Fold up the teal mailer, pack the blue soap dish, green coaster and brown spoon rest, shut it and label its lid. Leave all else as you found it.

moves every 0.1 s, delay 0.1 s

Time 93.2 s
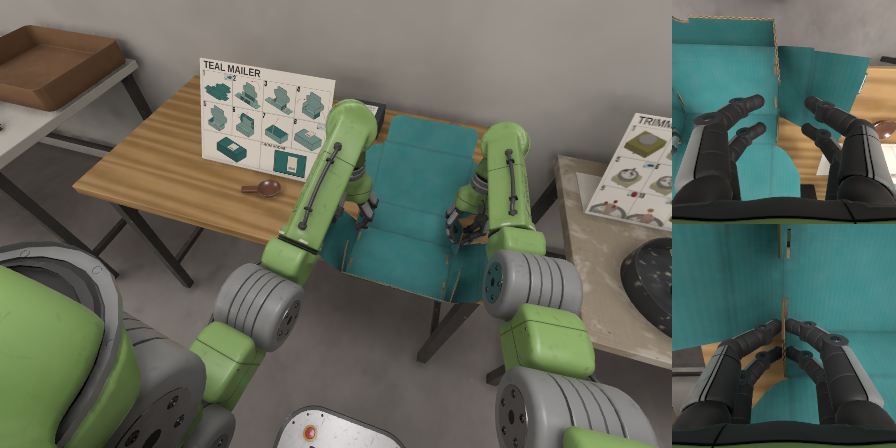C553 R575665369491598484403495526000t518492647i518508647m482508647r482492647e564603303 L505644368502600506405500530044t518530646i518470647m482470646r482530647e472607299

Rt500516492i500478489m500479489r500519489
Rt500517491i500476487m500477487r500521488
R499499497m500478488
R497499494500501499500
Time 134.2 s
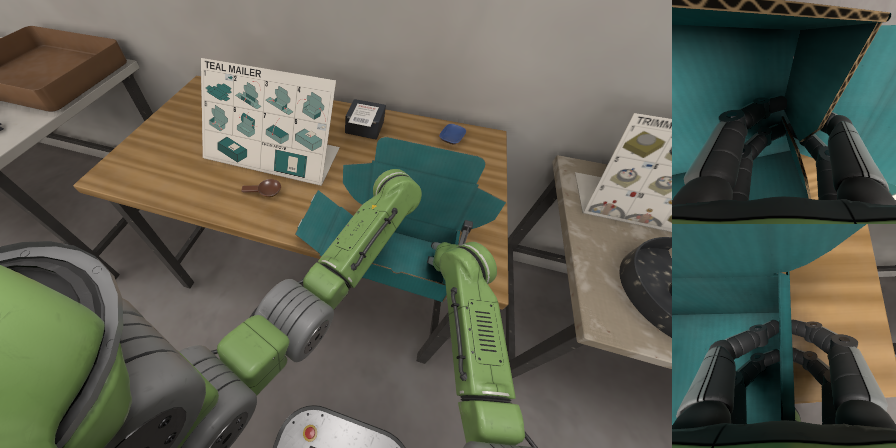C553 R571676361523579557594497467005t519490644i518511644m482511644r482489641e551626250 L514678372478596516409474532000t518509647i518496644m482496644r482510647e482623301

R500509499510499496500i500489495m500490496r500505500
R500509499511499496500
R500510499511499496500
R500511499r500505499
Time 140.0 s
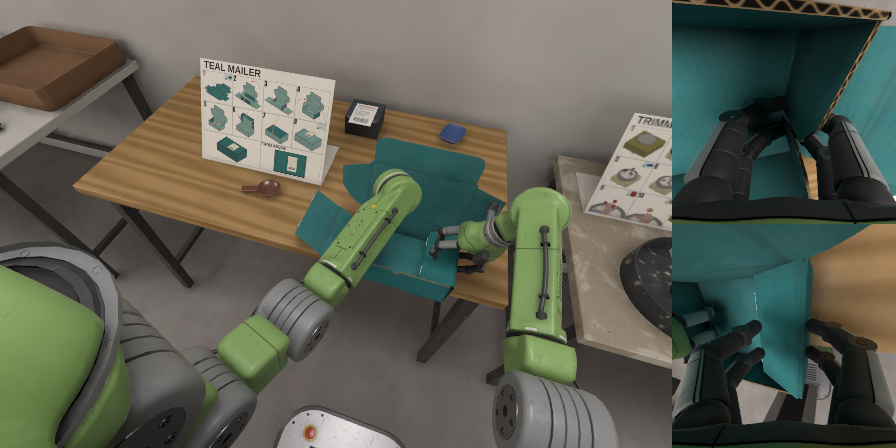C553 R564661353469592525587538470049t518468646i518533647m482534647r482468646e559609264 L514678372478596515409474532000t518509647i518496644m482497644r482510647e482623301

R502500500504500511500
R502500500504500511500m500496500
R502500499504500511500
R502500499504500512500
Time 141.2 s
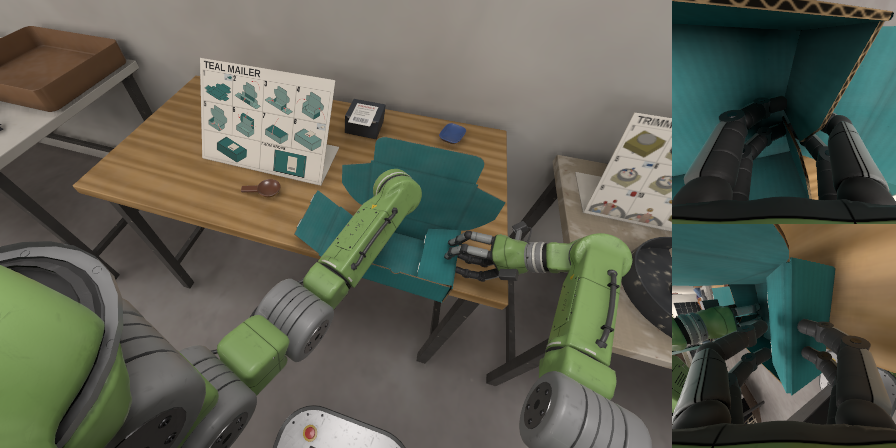C553 R568660352428557540555581481030t518476645i518522645m482528646r482478645e570612265 L514678372478596515409474532000t518509647i518496644m482497644r482510647e481623301

R502502499502500506500
R502503499502501505500
hold
Re500515499
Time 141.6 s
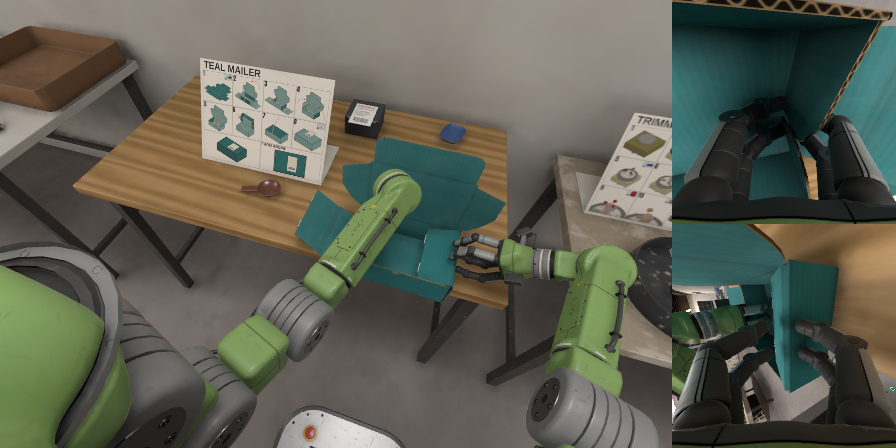C553 R569661351424550541547586483028t518476645i518521645m482524645r482479645e572613265 L514678372478596515409474532000t518509647i518496644m482497644r482510647e482623301

R498499501500500500500
R498500500
Re500511500
hold
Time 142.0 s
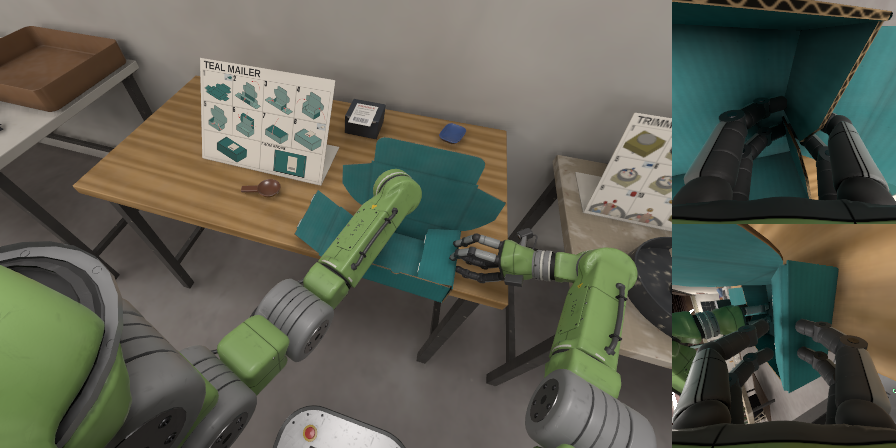C553 R569660351424550542547587484028t518476645i518521645m482524645r482479645e572614265 L514678372478596515409474532000t518509647i518496644m482497644r482510647e482623301

Re500510500
Re500509500
hold
hold
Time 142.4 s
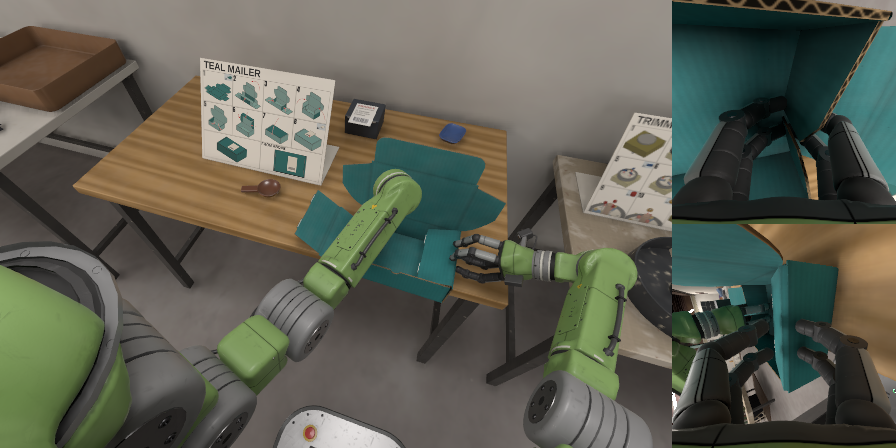C553 R569660351424550541547587484028t518476645i518521645m482524645r482479645e572615265 L514678372478596515409474532000t518509647i518496644m482497644r482510647e482623301

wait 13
R499506500
R499512500
R499513500m500499500
R498510500
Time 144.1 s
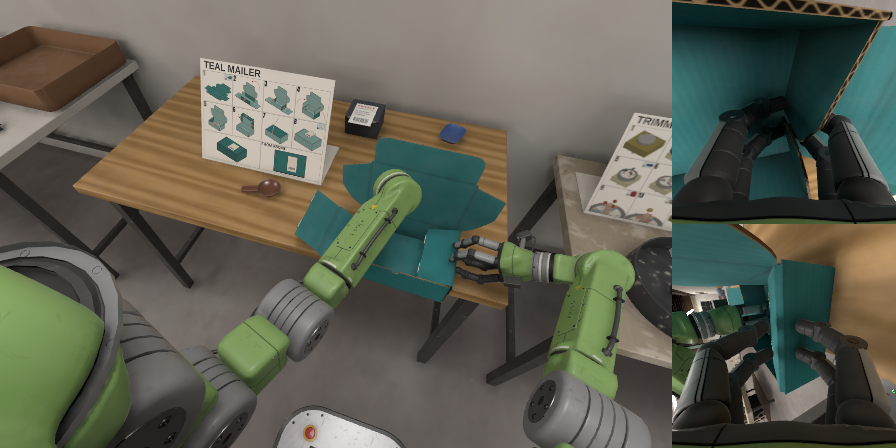C553 R570663351424549541547587484028t518476645i518521645m482521645r482479645e572616265 L514678372478596515409474532000t518509647i518496644m482497644r482510647e482623301

R498508500
R498509500
R499510500m500501501
R499511500t500503499i500499499r500506499
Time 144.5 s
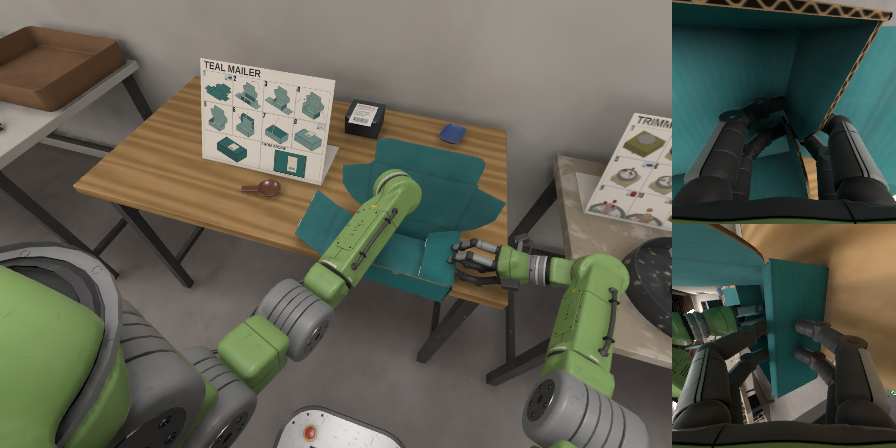C553 R570666352424549542547587484031t518474646i518521645m482521644r482474645e573617266 L514678372478596515409474532000t518509647i518496644m482497644r482510647e482623301

R498511500499500500500t500506498i500497499m500499500r500508498
R498509499t500508498i500496499m500498500r500511498
R498508499t500510498i500496499m500498500r500512497
Rt500511497i500495498m500498500r500513496
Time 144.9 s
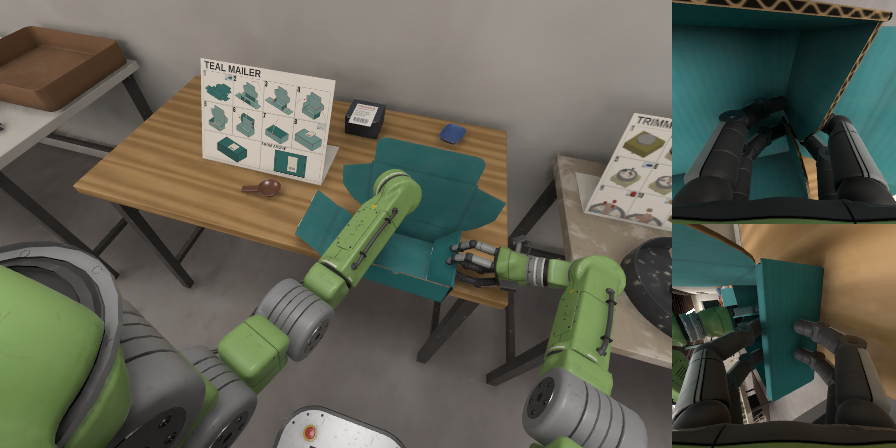C553 R570667352423549542547587484031t518471646i518518644m482520644r482473646e573617267 L514678372478596515409474532000t518509647i518496644m482497644r482510647e482623301

Rt500513497i500495499m500497500r500515496
hold
Rt500514496i500496499m500494500r500517495
Rt500515496i500496498m500493499r500518495
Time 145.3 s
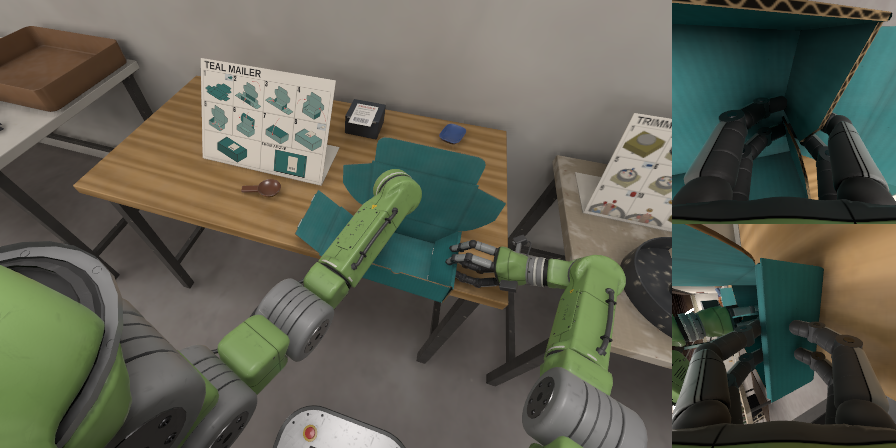C553 R570667352424549541547587484025t518472646i518513643m482520643r482473646e573617267 L514678372478596515409474532000t518509647i518496644m482497644r482510647e482623301

R498506499499500499500t500516495i500495498m500491498r500520494
R496501499496500493500t500517495i500496498m500490498r500521493
R494495500494501487500i500496499m500489498r500521493
R492491500493501483500t500516495i500493497m500487496r500520493
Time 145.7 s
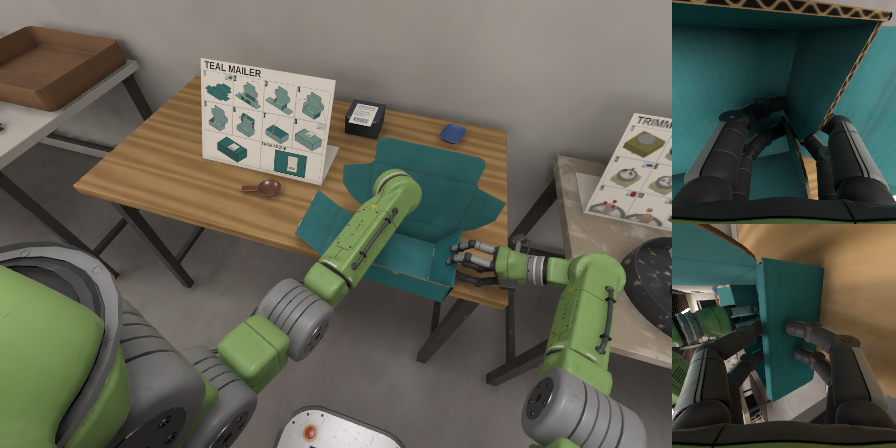C553 R569666352427556540554582482020t518476645i518511642m482520644r482478645e570616265 L514678372478596515409474532000t518509647i518496644m482497644r482510647e482623301

R492489500493501483500t500509497i500492497m500488497r500513496
R492491501494500483500t500499500i500495498m500496499r500501500
R491493502494500483500t500493501i500498499m500501500r500494501
R491496503493500483500t500492502i500499499m500503500r500493501
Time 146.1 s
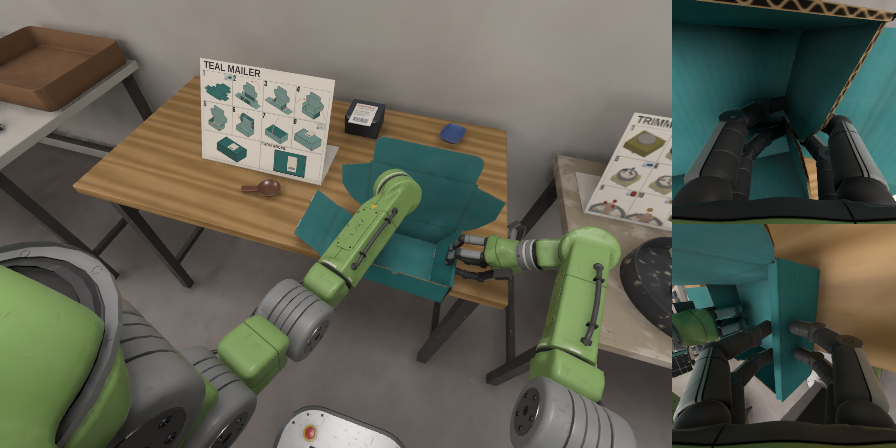C553 R567663352445576534572564474017t518481644i518514643m482519644r482483644e564613263 L514678372478596515409474532000t518509647i518496644m482497644r482510647e482623301

R491496503493500482500t500498501i500496499m500501500r500497501
R492498503494499483500t500500501i500495499r500498501
R493499502495499484500t500497500i500497498m500502499r500496500
R493500502495500485500t500495500i500499498m500505500r500495500
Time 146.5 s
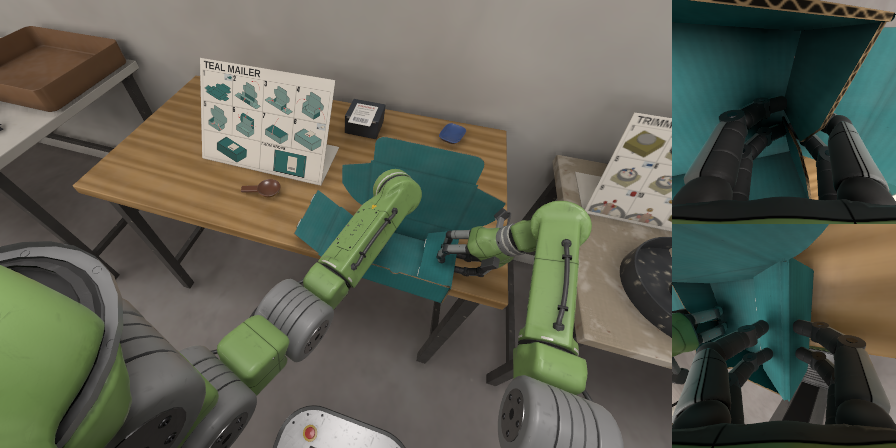C553 R565663352466590526586542470025t518476646i518518644m482522645r482478645e559611264 L514678372478596515409474532000t518509647i518496644m482497644r482510647e482623301

R493501502495500486500t500499500i500495498m500502500r500498500
R494501502496500488500t500499500i500494498m500502500r500498500
R496502502496500489500i500492497
R496502502496499490500i500491496
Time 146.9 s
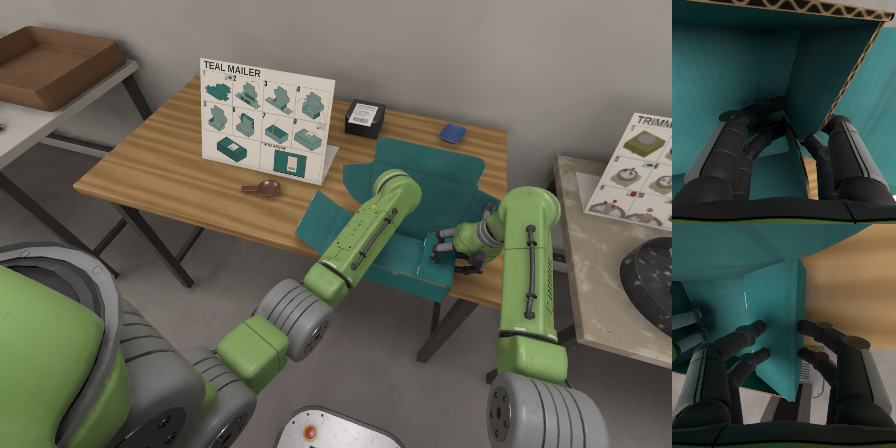C553 R564663352483596521592523467033t518473645i518522644m482525645r482474645e556610266 L514678372478596515409474532000t518509647i518496644m482497644r482510647e482623301

R496503502498499491500t500500501i500503502m500502502r500497502
R498505503503500490500t500502500i500499502m500498501r500503501
R499508504508501490500t500507499i500492500m500491499r500511499
R501510504511501489500t500512497i500482495m500483495r500519495
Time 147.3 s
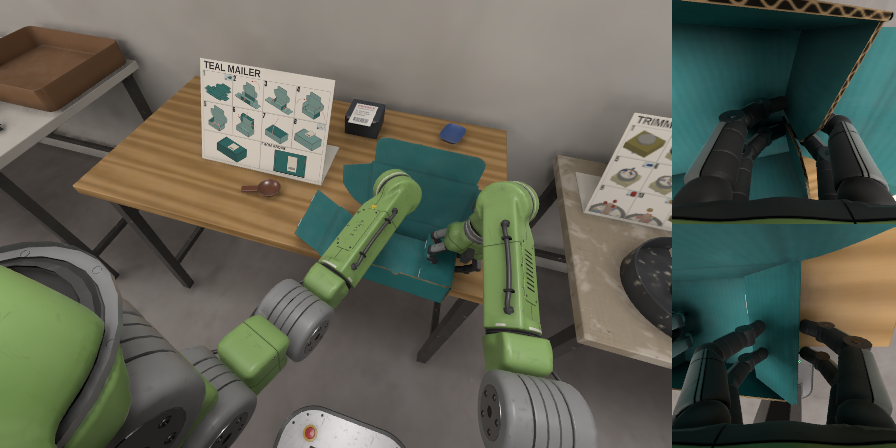C553 R565665353497598521594510467034t518474646i518524646m482525646r482473646e554612264 L514678372478596515409474532000t518509647i518496644m482497644r482510647e482623301

R502509504512501490500t500500501i500503501m500503501r500498501
R502509506512501491500i500502501m500503501r500498501
R502509508513500492500t500498501i500498501m500498501r500501501
R505509508513500492500t500507498i500488497m500488497r500513497
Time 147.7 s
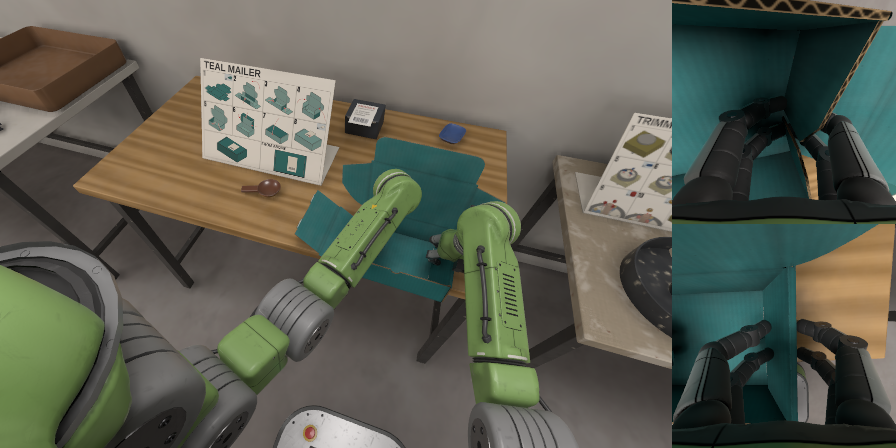C553 R566668356510592537594503466030t518476646i518523646m482524646r482477646e551619256 L514678372478596515409474532000t518509647i518496644m482497644r482510647e482623301

R506508507513500493500r500513496
R506506507512500494500t500508497i500486495m500487496r500514495
R506505506511500495500t500506498i500488495m500489496r500511495
R506505507510500496500t500508498i500486495m500487496r500512496
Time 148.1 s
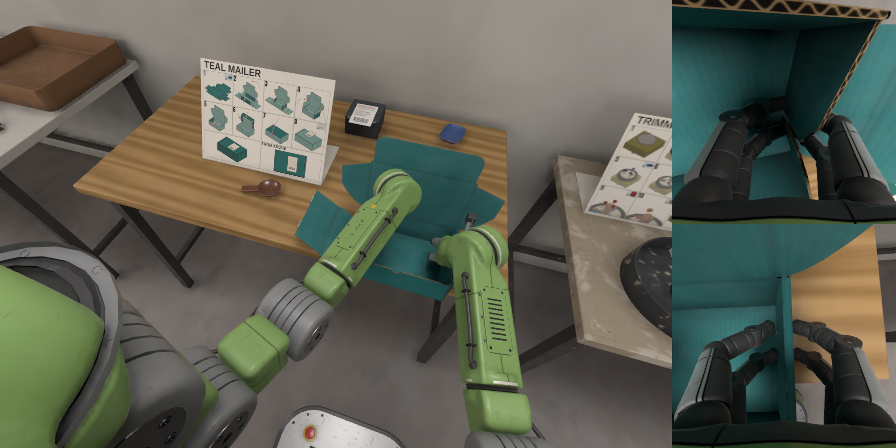C553 R569671360518583552594500467011t518485643i518512643m482513643r482489643e550624250 L514678372478596515409474532000t518509647i518496644m482497644r482510647e482623301

R506504506509500497500t500507499m500489497r500510497
R505504503506500498500
Rt500506498i500492497r500511496
Ri500493497m500492497
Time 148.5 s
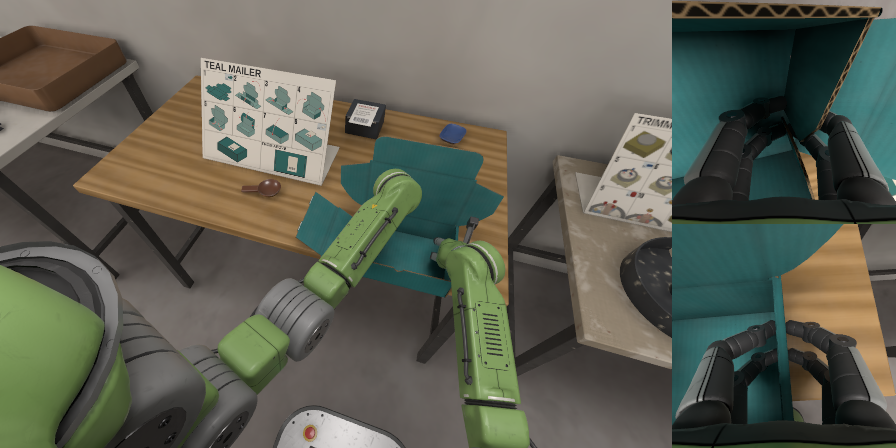C553 R571671361521577561594501467005t518487644i518508642m482510642r482489643e551626247 L515678372478596515409474531000t518509647i518496644m482497644r482510647e482623301

Rt500507497r500512496
R502503501
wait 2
R504503506 L500509502
R506503511 L502509508
R507503514 L503509512
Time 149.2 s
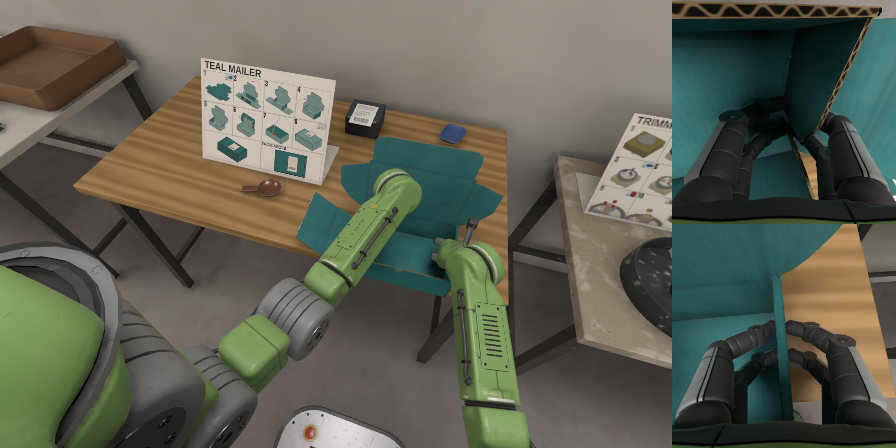C553 R572671363521577561594500467005t518487644i518508643m482510643r482490643e551626250 L515678373478596515409474532000t518509647i518496644m482497644r482510647e483622303

R507503515 L503509513
R507503515 L503509513
R506503513 L502509512
R504503509 L500509508
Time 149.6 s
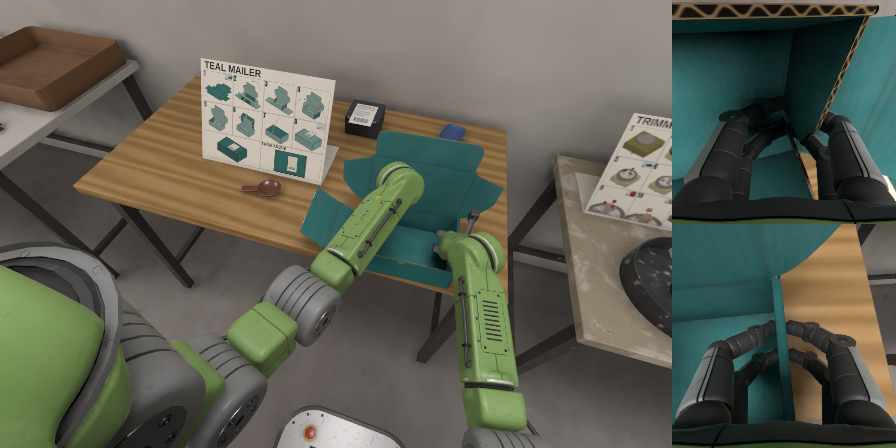C553 R573671369521577561594500467005t518487644i518508643m482510643r482490643e552625255 L517678379478596515409474531000t518509647i518496644m482497644r482511647e486620308

hold
R502503501 L498509500
hold
R502504500t500506497i500494497m500493498r500509497
R501509500501496498500t500505498i500495498m500494499r500508498
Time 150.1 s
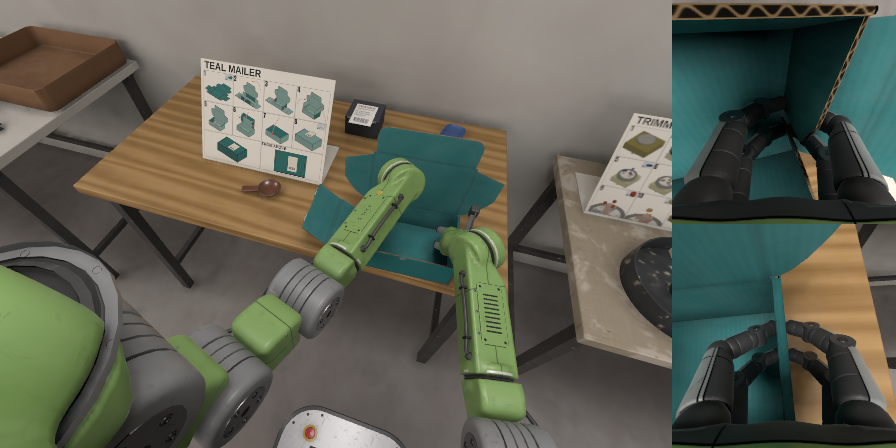C553 R574671370521576561594501467005t518487644i518508643m482510643r482490643e552625256 L517678380478596515409475532000t518509647i518496644m482497644r482510647e486619308

R501513499503493497500t500504498i500497499m500496499r500506498
R501517498504494497500t500502499m500496499r500506499
R500518498505497497500t500501500m500497499r500506498
R500514499505499498500i500496499m500498500
